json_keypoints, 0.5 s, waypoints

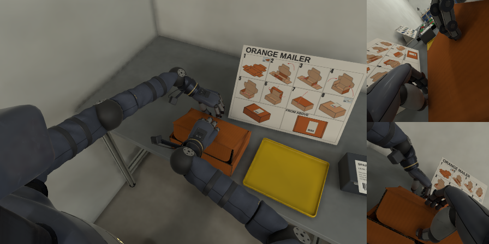R 544 23 986, 42 17 -89, 91 -1 43, 55, tips 15 9 125, 21 78 125, 4 81 125, -12 82 122, -27 77 110. L 687 41 917, 4 -26 -97, -14 95 -26, 5, tips 14 -37 124, 21 -57 125, 4 -57 125, -13 -57 122, -27 -60 109. Base. Camera 111 -223 1675, 51 37 -78, 51 -86 -7
{"right": {"points": [493.4, 3.2, 1093.3, 509.8, 23.5, 970.2, 578.1, 22.6, 1002.3], "thumb": [14.9, 9.0, 124.5], "index": [21.3, 77.8, 125.1], "middle": [4.0, 81.2, 125.0], "ring": [-12.3, 81.5, 121.8], "little": [-27.3, 77.5, 109.5]}, "left": {"points": [681.4, 71.6, 1033.3, 684.7, 52.8, 914.1, 688.3, 28.7, 920.7], "thumb": [14.3, -36.8, 124.3], "index": [20.9, -57.3, 125.4], "middle": [4.0, -56.9, 125.4], "ring": [-12.6, -57.4, 121.7], "little": [-27.4, -59.6, 109.4]}, "base": [0.0, 0.0, 0.000]}

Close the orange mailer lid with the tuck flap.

{"right": {"points": [497.9, 2.3, 1077.3, 520.4, 22.8, 957.3, 575.4, 21.9, 982.8], "thumb": [15.5, 17.3, 123.7], "index": [20.4, 77.8, 125.1], "middle": [3.9, 79.1, 125.2], "ring": [-12.3, 80.3, 121.8], "little": [-27.4, 77.3, 109.5]}, "left": {"points": [682.2, 71.2, 1032.3, 685.5, 52.5, 913.1, 689.2, 28.3, 919.7], "thumb": [16.5, -36.8, 124.3], "middle": [3.9, -56.8, 125.4], "little": [-27.5, -60.0, 109.4]}}
